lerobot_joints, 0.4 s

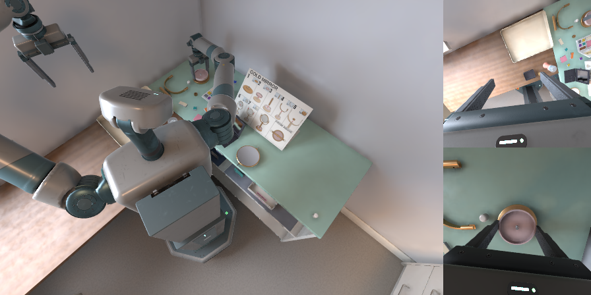R joints 75 40 -86 42 86 -78 0, 742 -506 38, -1 0 -100, 5 -100 0, 99. L joints 136 29 -101 96 131 -98 66, 507 126 545, 0 0 -100, 0 -100 0, 128. Torso joints 705. Base. Camera -281 -31 1110, 38 -24 -89, -53 -84 0
{"right_j1.pos": 75.0, "right_j2.pos": 39.7, "right_j3.pos": -85.7, "right_j4.pos": 42.4, "right_j5.pos": 86.0, "right_j6.pos": -78.0, "right_j7.pos": -0.1, "right_grip.pos": 78, "left_j1.pos": 136.1, "left_j2.pos": 29.0, "left_j3.pos": -101.0, "left_j4.pos": 96.2, "left_j5.pos": 130.9, "left_j6.pos": -98.1, "left_j7.pos": 66.2, "left_grip.pos": 100, "t1.pos": 705.3, "forward.pos": 0.0, "left.pos": 0.0, "turn_left.pos": 0.0}

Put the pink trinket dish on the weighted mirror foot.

{"right_j1.pos": 74.9, "right_j2.pos": 39.8, "right_j3.pos": -85.6, "right_j4.pos": 42.7, "right_j5.pos": 86.0, "right_j6.pos": -77.8, "right_j7.pos": 0.0, "right_grip.pos": 97, "left_j1.pos": 136.0, "left_j2.pos": 29.0, "left_j3.pos": -101.0, "left_j4.pos": 96.1, "left_j5.pos": 130.8, "left_j6.pos": -98.1, "left_j7.pos": 66.1, "left_grip.pos": 100, "t1.pos": 705.2, "forward.pos": 0.1, "left.pos": 0.0, "turn_left.pos": 0.0}
